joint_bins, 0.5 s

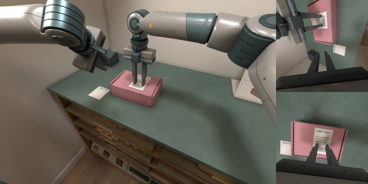R joints 108 0 -94 75 -72 90 -92, 602 112 86, 0 0 -100, -22 -97 0, 32. L joints 119 52 -90 137 75 -95 -15, 558 256 185, 69 11 -72, -73 16 -67, 22. Torso joints 549. Base. Head 12 40. Camera 138 20 424, 75 16 -65, 21 -98 0

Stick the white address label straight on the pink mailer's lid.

127 129 128 142 127 124 140 64 128 128 128 128 128 128 128 44 128 128 128 128 128 128
